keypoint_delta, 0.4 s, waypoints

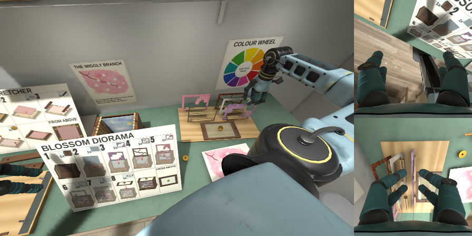R 378 442 477, 0 100 0, 7 0 -100, 23, tips 19 -19 131, 19 19 131, -19 19 131, -19 -20 131. L -344 278 25, 0 100 0, 80 0 59, 112, tips 19 66 131, 19 -66 131, -19 -66 131, -19 66 131. Base. Head -36 51. Camera 1403, 0 77 63, 100 0 0

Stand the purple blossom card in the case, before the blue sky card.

R500523498500500496499501505t500500500i500500500m500500500r500500500 L500500500500500500500500500 B500500500
